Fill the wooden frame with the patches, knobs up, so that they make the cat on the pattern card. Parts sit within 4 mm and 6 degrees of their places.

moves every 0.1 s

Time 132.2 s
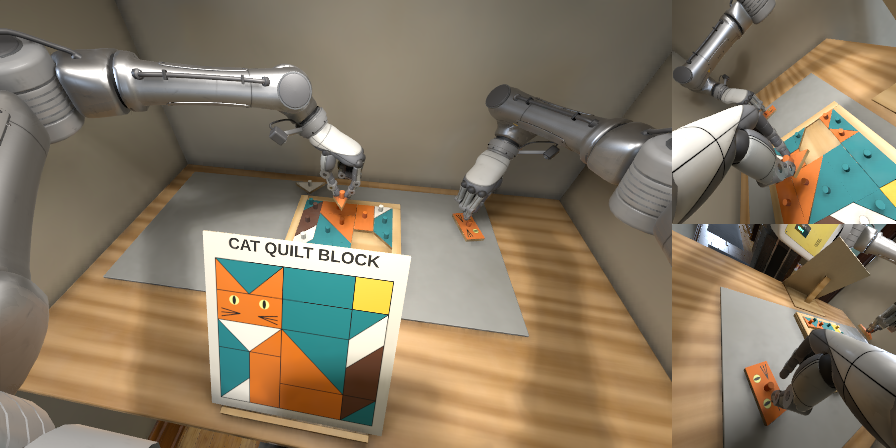C546 R587620376500600500425500434011t515532634i516570636m507547580r489544571e603551312 L505599367499600500403499522001t517462634i517438635m507452568r489454560e407533332

R500500498 L529545487500537500500t500492498e549543522
L522536489500528500500t500492498e540533514
L514524492500518500500t500492498e528521507
L506511495500509500500t500492497
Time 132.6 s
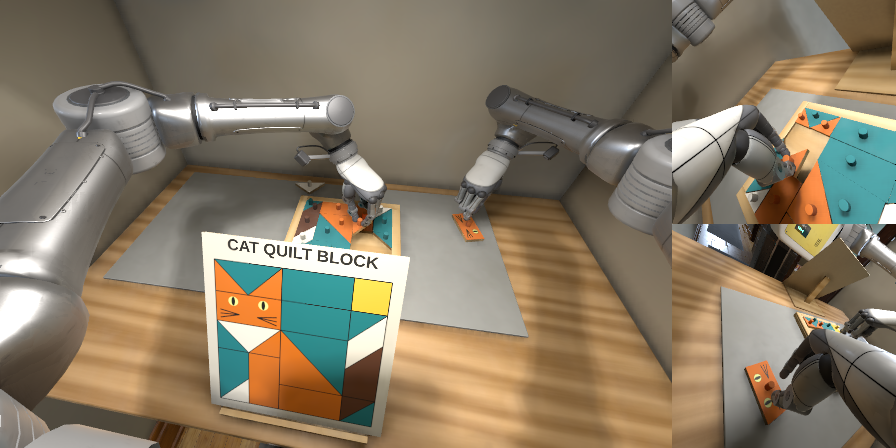C546 R586620376500600500425500434011t515532634i516570636m507547580r489544571e602551311 L515614362500600500421500561001t517462634i517437635m507452568r489454560e422547338

Lt500492497
Lt500493497i501508497
Lt500493498
Lt500492498
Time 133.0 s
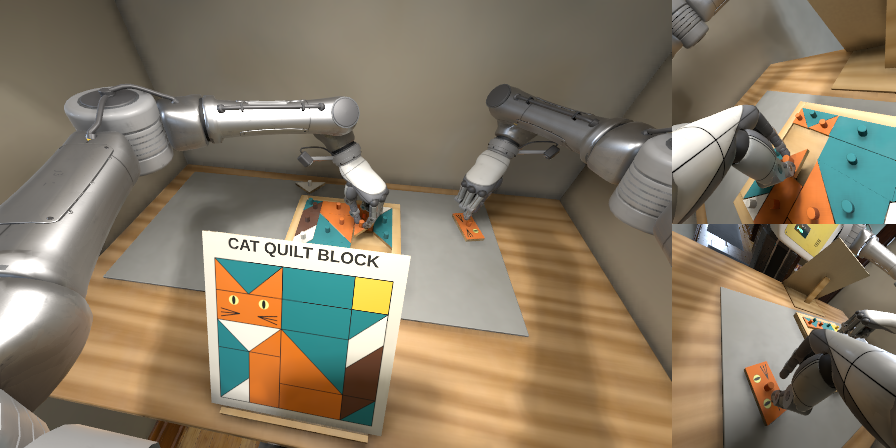C546 R587620376500600500425500434011t515532634i516570636m507547580r489544571e603551311 L515615362500600500422500563001t517462634i517438635m507452568r489454560e424548339

Lt500492498
R498500498 Lt500492498i501507498
Lt500492498
R498500498 Lt500492498
